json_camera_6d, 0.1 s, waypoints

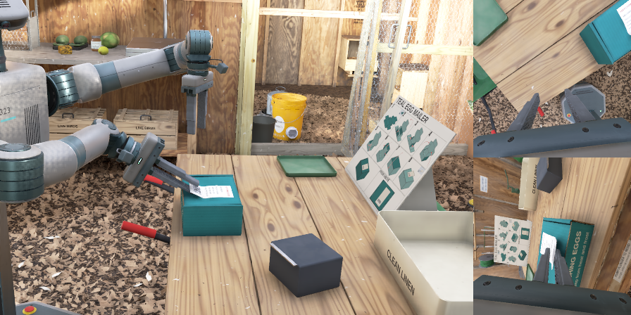R -114 72 1450, 83 48 29, -54 81 22, 12. L -123 -93 1737, -5 94 33, -36 29 -89, 64. Base. Camera 1510, 5 -94 -33
{"right": {"position": [-0.114, 0.072, 1.450], "rotation": [0.129, 0.337, -0.933, -0.540, 0.812, 0.219], "gripper": 0.012}, "left": {"position": [-0.123, -0.093, 1.737], "rotation": [0.932, 0.162, -0.324, -0.358, 0.289, -0.888], "gripper": 0.064}, "base": [0.000, 0.000, 0.000]}

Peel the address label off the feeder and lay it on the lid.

{"right": {"position": [-0.114, 0.070, 1.449], "rotation": [0.129, 0.339, -0.932, -0.549, 0.807, 0.217], "gripper": 0.017}, "left": {"position": [-0.124, -0.093, 1.736], "rotation": [0.933, 0.162, -0.322, -0.357, 0.290, -0.888], "gripper": 0.064}, "base": [0.000, 0.000, -0.001]}
